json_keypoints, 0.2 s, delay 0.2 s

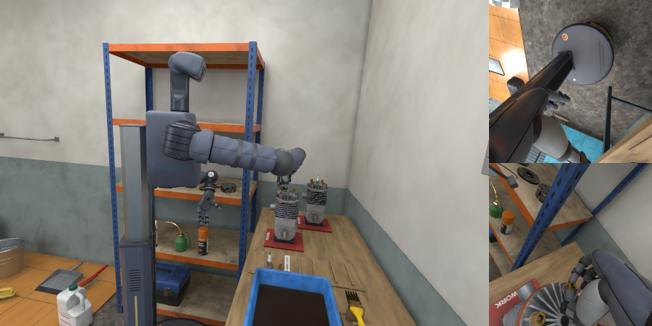R 546 140 258, 0 0 -100, -7 100 0, 3, tips 18 34 106, 19 57 108, 7 45 63, -10 43 56, -22 41 51. L 198 150 119, 26 -88 -40, 57 -20 80, 96, tips 15 12 123, 21 -106 124, 4 -106 125, -13 -107 122, -28 -104 102. Base. Camera 116 -969 602, 20 96 -18, 98 -19 5
{"right": {"points": [546.3, 139.5, 378.3, 547.1, 128.4, 258.3, 545.4, 150.9, 258.4], "thumb": [18.2, 33.8, 106.1], "index": [18.9, 57.5, 108.0], "middle": [6.5, 45.2, 62.9], "ring": [-9.9, 42.7, 56.0], "little": [-21.7, 41.5, 51.3]}, "left": {"points": [167.2, 254.9, 167.8, 231.4, 138.1, 165.6, 165.3, 161.2, 73.0], "thumb": [15.1, 12.0, 123.1], "index": [21.1, -105.7, 124.2], "middle": [4.0, -106.2, 125.3], "ring": [-12.5, -106.9, 121.6], "little": [-28.1, -104.4, 102.2]}, "base": [0.0, 0.0, 0.000]}

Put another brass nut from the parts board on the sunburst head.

{"right": {"points": [546.5, 138.0, 377.0, 541.9, 129.2, 257.0, 551.1, 147.2, 257.0], "thumb": [18.6, 41.1, 102.3], "index": [19.9, 48.5, 104.0], "middle": [6.6, 44.4, 62.5], "ring": [-10.0, 43.0, 55.8], "little": [-21.1, 40.6, 52.1]}, "left": {"points": [167.5, 254.9, 167.7, 231.6, 138.1, 165.5, 165.6, 161.2, 73.0]}}
